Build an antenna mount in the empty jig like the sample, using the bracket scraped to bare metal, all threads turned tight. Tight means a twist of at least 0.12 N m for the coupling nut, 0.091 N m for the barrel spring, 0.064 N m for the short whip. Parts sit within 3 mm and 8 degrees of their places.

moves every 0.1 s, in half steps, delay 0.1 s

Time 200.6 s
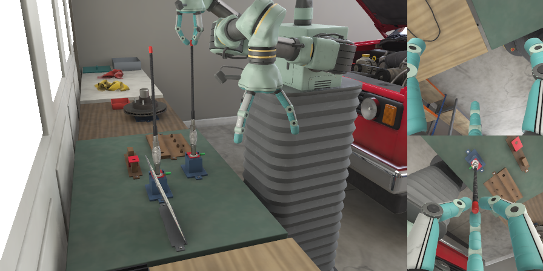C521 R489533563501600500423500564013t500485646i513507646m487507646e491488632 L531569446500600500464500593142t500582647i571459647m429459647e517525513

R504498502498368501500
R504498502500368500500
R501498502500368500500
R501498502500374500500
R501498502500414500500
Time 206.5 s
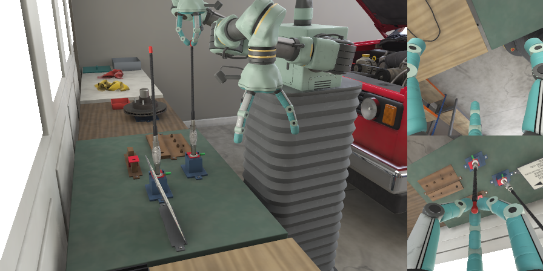C521 R489533563500600500451500413010t500487646i511506646m488506646e482504626 L531569446500600500464500593142t500582647i571459647m429459647e517525513

R502498503500374500500
R502498503500368500500
R502498503500368500500
R502498503500368500500e506486506
R501498502499368498500
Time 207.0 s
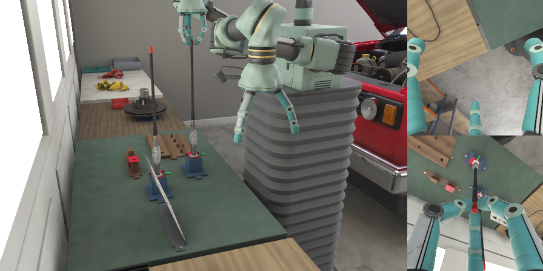C521 R489533563500600501549501413010t500487646i511506646m488506646e485499628 L531569446500600500464500593142t500582647i571459647m429459647e517525513

R501496502499368498500t500501500
R501498502500368500500
R502498503498368501500
R504498502498368501500
R502498503500368500500
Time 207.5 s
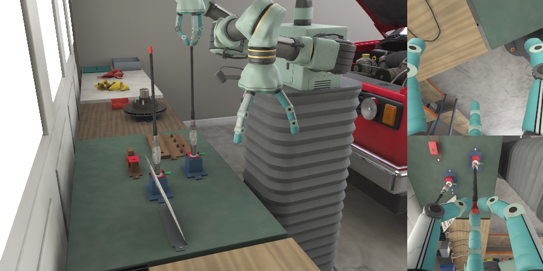C521 R489533563500600500600500501009t500487646i511506646m488506646e487495630 L531569446500600500464500593142t500582647i571459647m429459647e517525513

R504498502500368500500
R504498502500368500500
R504498502500368500500e504496500
R501496502498368501500
R501498502500368500500
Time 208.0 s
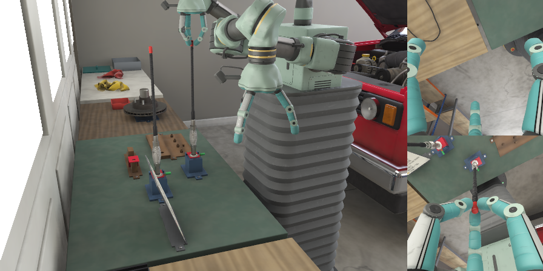C521 R489533563500600500548500587009t500487646i511506646m488506646e488492631 L531570446500600500464500593142t500582647i571459647m429459647e517525513

R502496503500368500500
R502498503500368500500
R504498502500368500500
R503498501500368500500
R503498501500366500500
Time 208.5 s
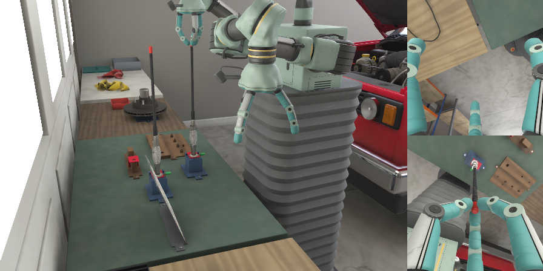C521 R489533563500600500457500590009t500487646i511506646m488506646e490490632 L531569446500600500464500593142t500582647i571459647m429459647e517525513

R501498502499366498500
R502498503499368498500
R502498503500368500500
R502498503500368500500
R504498502500368500500
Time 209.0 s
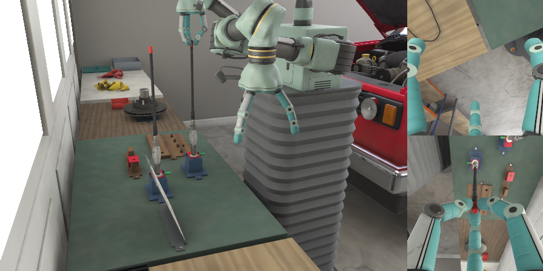C521 R489533563500600500400500496009t500487646i511506646m488506646e492487632 L531569446500600500464500593142t500582647i571459647m429459647e517525513

R504498502500376500500
R504498502500414500500
R501498502500458500500
hold
hold
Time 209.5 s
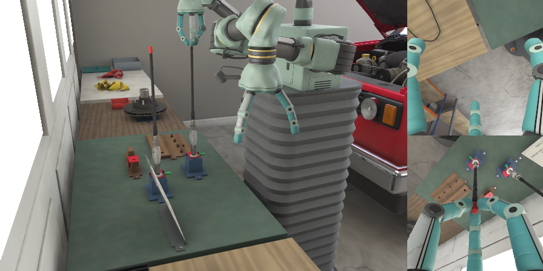C521 R489533563500600500420500440009t500487646i511506646m488506646e492487632 L531569446500600500464500593142t500582647i571459647m429459647e517525513

hold
R504498502500504500500t500503501i497499501m503499501
R504498502500510500500t500504501
R504498502500522500500t500502500i496498500m504498500
R502498503500540500500t500503498i495497497m505497497
R502498503500574500500t500509494i488493491m512492491e491512496
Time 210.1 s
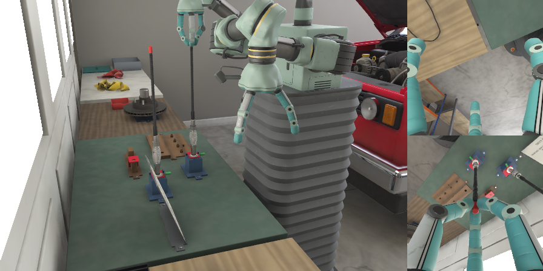C521 R489533563500600500415500448007t500489647i510506648m489506648e492487632 L531569446500600500464500593142t500582647i571459647m429459647e517525513

R502498503500604500500t500515491i481490486m519489486
R502498503498624501500t500515491i480490486m519488486
R504496502498630501500i481491487m518488487
R504496502500632500500
R504496502500632500500
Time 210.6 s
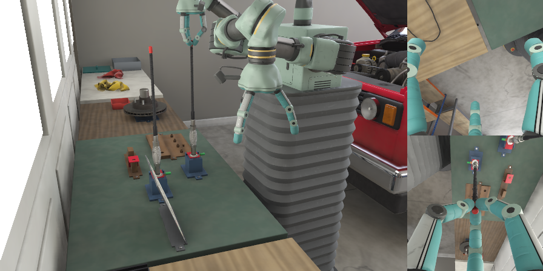C521 R489533563500600500405500532004t500490646i509504646m491506646e491489632 L531569446500600500464500593142t500582647i571459647m429459647e517525513

R503496501500634500500
R503496501500634500500
R501496502500632500500
R502496503501632502500
R504496502501632502500e490514492
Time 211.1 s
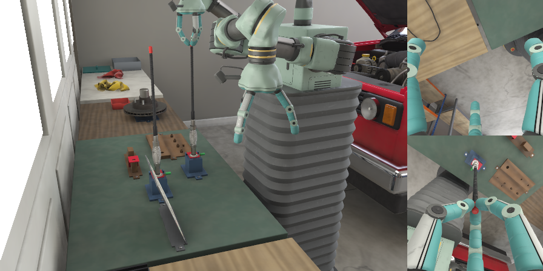C521 R489533563500600500481500598004t500490646i509504646m491506646e490490632 L531569446500600500464500593142t500582647i571459647m429459647e517525513

R504496502500632500500
R504496502500632500500
R502496503500634500500i480492487m517487487
R504496502500634500500
R504496502500632500500
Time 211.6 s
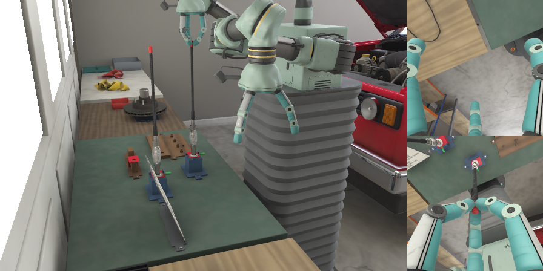C521 R489533563500600500569500572004t500490646i509504646m491506646e488492631 L531569446500600500464500593142t500582647i571459647m429459647e517525513

R504496502501632502500
R504496502501632502500e491518489
R503496501500632500500
R503496501500632500500
R502496503500632500500
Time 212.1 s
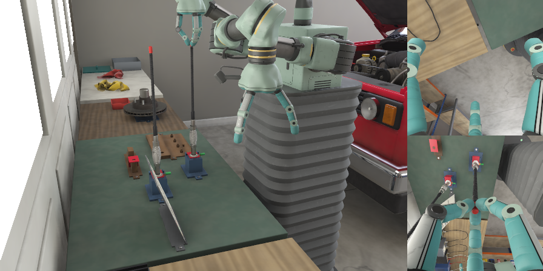C521 R489533563500600500594500465004t500490646i509504646m491506646e486497630 L531569446500600500464500593142t500582647i571459647m429459647e517525513

R504496502500632500500
R504496502500632500500
R504496502500634500500
R502496503500634500500e489526486
R502496503500632500500
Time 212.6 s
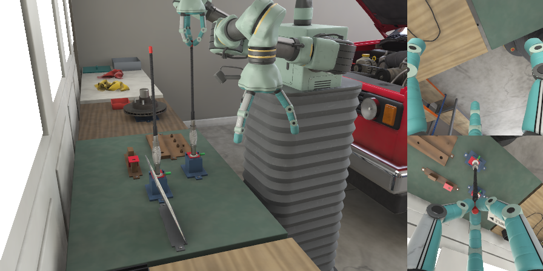C521 R489533563500600500515500401004t500490646i509504646m491506646e483501628 L531569446500600500464500593142t500582647i571459647m429459647e517525513

R503496501500632500500
R503496501500624500500
R504496502500586500500e491520486
hold
R504496502500510500500
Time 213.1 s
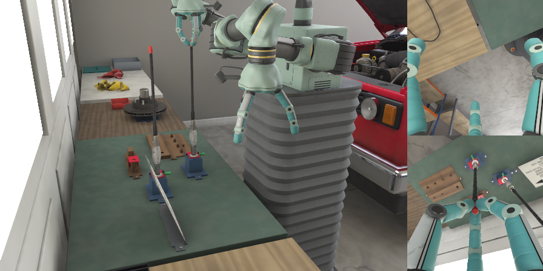C521 R489534563500600500432500427004t500490646i509504646m491506646e481506625 L531569446500600500464500593142t500582647i571459647m429459647e517525513

hold
hold
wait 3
R502494503i480493487m517486487
hold
hold
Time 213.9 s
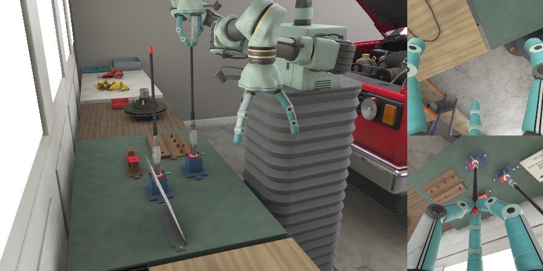C521 R489534563500600500431500428004t500490646i509505646m491505646e481506625 L531569446500600500464500593142t500582647i571459647m429459647e517525513

R504494502500496500500t500507496i490496494m509493494
R504494502500490500500t500501500i500499500m501500500
R504494502500478500500t500499500i502500500m499501500
R504496502500462500500t500498500i503501500m498502500
R502496503500430500500t500498499m499501499
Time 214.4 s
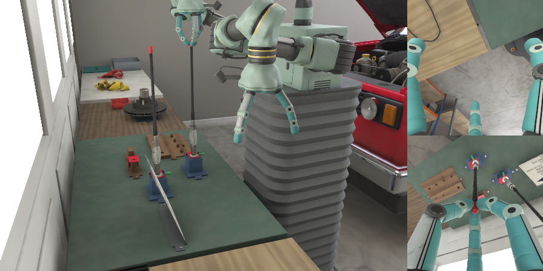C521 R489533563501600500441501419009t500488646i511506646m488506647e482505626 L531569446500600500464500593142t500582647i571459647m429459647e517525513

R501498502498398501500
R501498502500378500500
R504498502500370500500t500499500i501501500
R504498502500370500500t500499501m499501501
R504498502500370500500
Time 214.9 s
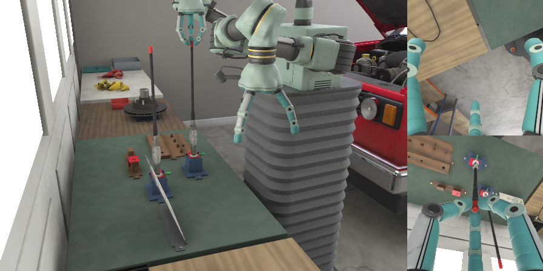C521 R489533563500600500529500404012t500486646i512507646m488507646e484499628 L531569446500600500464500593142t500582647i571459647m429459647e517525513

R503498501500370500500t500499501i501501501e508488505
R504496502500370500500
R502498503500370500500
R502498503500370500500
R501498502500370500500
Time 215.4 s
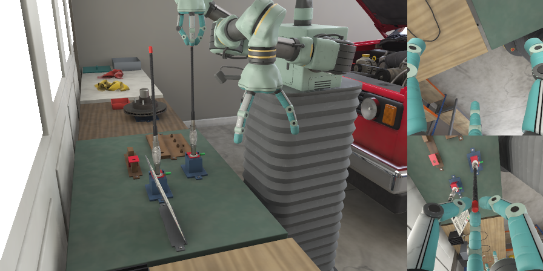C521 R489533563500600501597500477014t500485647i513508647m487508647e486495630 L531569446500600500464500593142t500582647i571459647m429459647e517525513

R503498501500370500500
R504496502499370498500
R504498502499370498500
R502498503498370501500
R501498502498370501500e503496501
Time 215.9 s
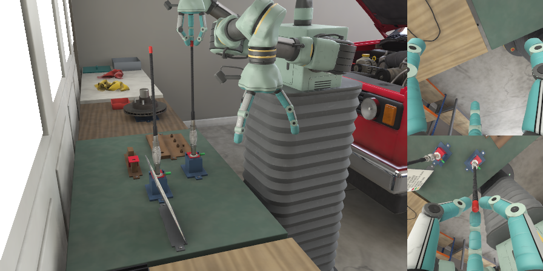C521 R489533563500600500569500572014t500485647i513508647m487508647e489492631 L531569446500600500464500593142t500582647i571459647m429459647e517525513

R502498503500370500500
R502498503500370500500
R504498502500368500500
R504496502500368500500
R503498501500370500500
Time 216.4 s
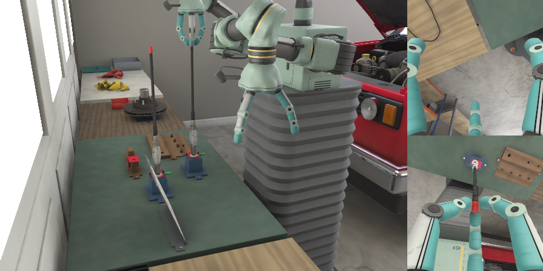C521 R489533563500600500472500596014t500485647i513508647m487508647e490489632 L531569446500600500464500593142t500582647i571459647m429459647e517525513

R501498502500370500500
R501498502500370500500
R502498503500370500500
R504498502499370498500
R504498502499378498500
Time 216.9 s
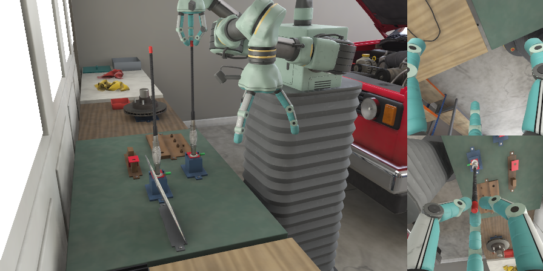C521 R489533563500600500403500524014t500485647i513508647m487508647e491488632 L531569446500600500464500593142t500582647i571459647m429459647e517525513

R502498503500416500500
R502498503500460500500
hold
hold
hold
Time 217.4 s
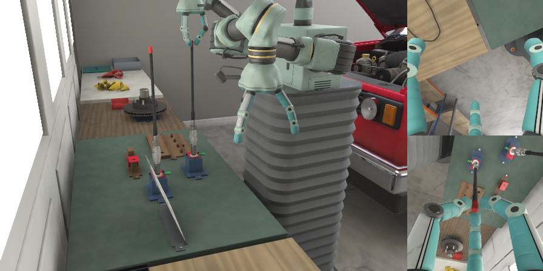C521 R489533563501600500401501487014t500485647i513508647m487508647e492487632 L531569446500600500464500593142t500582647i571459647m429459647e517525513

hold
hold
hold
R503500501
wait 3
R502498503500502500500t500504500i496498500m504498500
R502498503500508500500t500505500i495497500m505497500
R502498503498522501500t500505500i495497500
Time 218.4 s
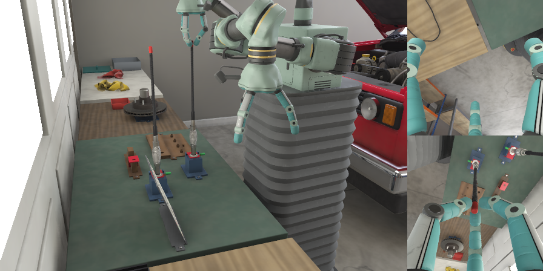C521 R489533563501600500401501489009t500488647i511506647m489507647e492487632 L531569446500600500464500593142t500582647i571459647m429459647e517525513

R502498503498540501500t500501500i495497500m501499500
R504498502500574500500t500504498i494497497m506496497e491512494
R504498502500608500500t500510494i487493491m513491491
R503498501500628500500t500515491i482491487m519488487
R501498502500636500500t500516491i481491487m519487486
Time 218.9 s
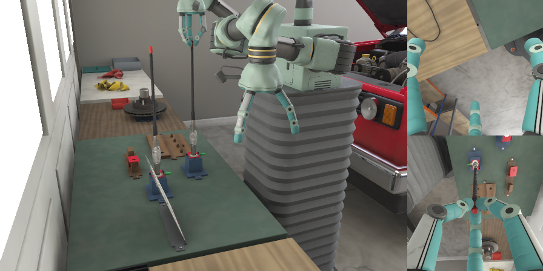C521 R489533563500600500409500541005t500489647i509504647m491506647e491489632 L531569446500600500464500593142t500582647i571459647m429459647e517525513

R502496503500636500500t500516491i480491487m519487486
R504496502500638500500m519486486
R504496502500638500500
R504496502500638500500
R504496502500636500500e490514492
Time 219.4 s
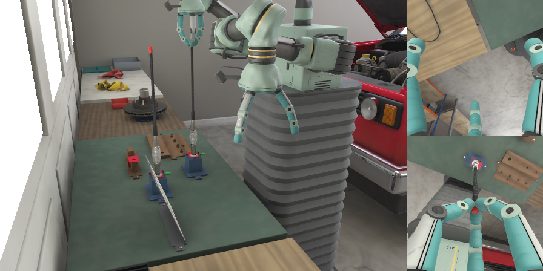C521 R489534563500600500495500600004t500490646i509504646m491506647e489490632 L531569446500600500464500593142t500582647i571459647m429459647e517525513

R504496502501636502500
R503496501500636500500
R503496501500638500500
R504496502500638500500i480492487m518485486
R502496503501638502500
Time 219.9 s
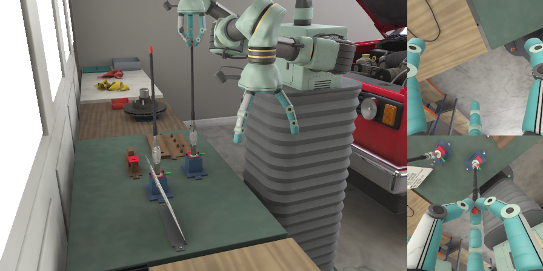C521 R489534563500600500586500550004t500490646i509504646m491506647e488493631 L531569446500600500464500593142t500582647i571459647m429459647e517525513

R504496502500636500500e488520489
R504496502500632500500
R504496502500604500500
R502496503500574500500
R504496502500552500500
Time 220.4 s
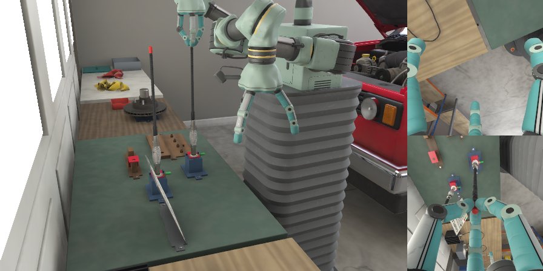C521 R489534563500600500588500452004t500490646i509504646m491506647e485497630 L531569446500600500464500593142t500582647i571459647m429459647e517525513

R502496503500546500500
R504496502500546500500i479493487m518485486
R503496501500546500500
R503496501500544500500
R502496503500544500500
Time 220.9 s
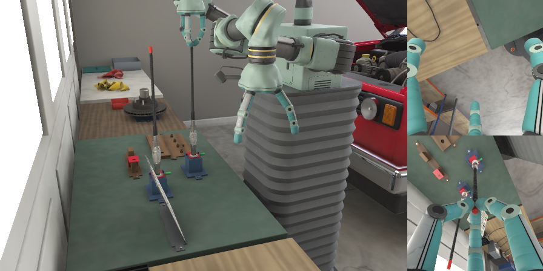C521 R489534563500600500565500424004t500490646i509504646m491506647e485498629 L531569446500600500464500593142t500582647i571459647m429459647e517525513

R502496503500544500500
R502496503500544500500
R504496502500544500500
R504496502500546500500
R504496502500546500500
